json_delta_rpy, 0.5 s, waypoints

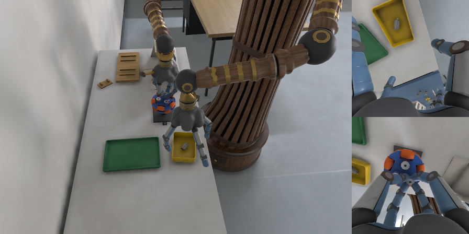R 615 -131 136, 0 0 -100, -96 -28 0, 17, tips 0 -19 178, 18 0 177, 0 18 178, -18 0 178. L 791 177 183, 7 15 -99, -92 39 -1, 148, tips 0 84 179, 146 0 158, 0 -84 179, -146 0 157. Base. Camera 1259 535 991, -49 -45 -75, -69 72 2

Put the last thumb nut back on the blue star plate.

{"right": {"position": {"x": 0.5, "y": 0.2, "z": -12.4}, "rotation": {"roll": 0.0, "pitch": 0.1, "yaw": 0.4}, "grip": 0.01, "thumb": {"thumb_x": 0.0, "thumb_y": 13.6, "thumb_z": -7.7}, "index": {"index_x": -17.1, "index_y": -1.3, "index_z": -10.0}, "middle": {"middle_x": 0.2, "middle_y": -19.1, "middle_z": -11.2}, "ring": {"ring_x": 19.0, "ring_y": 1.5, "ring_z": -11.0}}, "left": {"position": {"x": -0.1, "y": -0.1, "z": 0.1}, "rotation": {"roll": 0.1, "pitch": 0.0, "yaw": 0.0}, "thumb": {"thumb_x": 0.0, "thumb_y": 0.1, "thumb_z": 0.0}, "index": {"index_x": 0.6, "index_y": 0.0, "index_z": -0.1}, "middle": {"middle_x": 0.0, "middle_y": 0.4, "middle_z": 0.0}, "ring": {"ring_x": 0.2, "ring_y": 0.0, "ring_z": 0.7}}, "base": {"forward": 0.1, "left": 0.0, "turn_left": 0.0}}
